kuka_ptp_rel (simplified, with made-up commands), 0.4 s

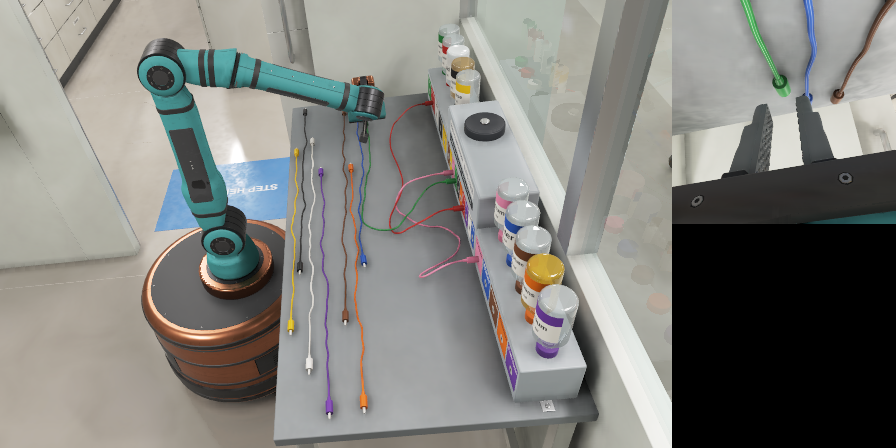R joints -10 -5 120 50 74 -109, 532 252 47, -13 72 -68, -98 -18 0, 22. Camera 733 -1285 1031, -16 72 -68, 99 12 -11

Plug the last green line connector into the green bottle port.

PTP_REL {A1 -1.98, A2 0.96, A3 1.54, A4 1.15, A5 -2.96, A6 -0.86}
